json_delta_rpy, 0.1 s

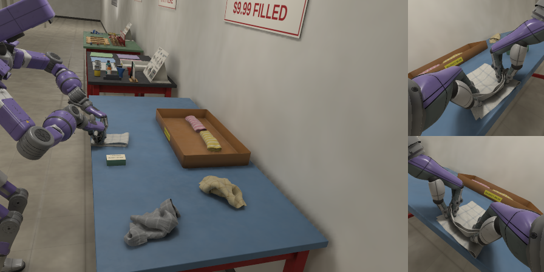R 482 7 25, 13 28 -95, 96 22 20, 0, tips 15 38 125, 22 51 126, 4 51 126, -13 50 122. L 493 98 26, 8 -30 -95, -90 38 -20, 0, tips 14 -37 126, 21 -51 126, 4 -54 127, -12 -50 122. Base. Camera 427 -1517 694, 34 86 -37, 94 -32 12

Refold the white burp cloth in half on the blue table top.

{"right": {"position": {"x": -1.0, "y": 0.1, "z": -0.2}, "rotation": {"roll": -0.1, "pitch": 0.2, "yaw": -0.1}, "grip": 0.01, "index": {"index_x": -0.2, "index_y": 2.6, "index_z": 0.3}, "middle": {"middle_x": -0.1, "middle_y": 1.5, "middle_z": 0.1}}, "left": {"position": {"x": -1.5, "y": 0.4, "z": 0.1}, "rotation": {"roll": 0.2, "pitch": 0.5, "yaw": 0.0}, "grip": 0.02, "index": {"index_x": 0.1, "index_y": -1.6, "index_z": -0.3}}}
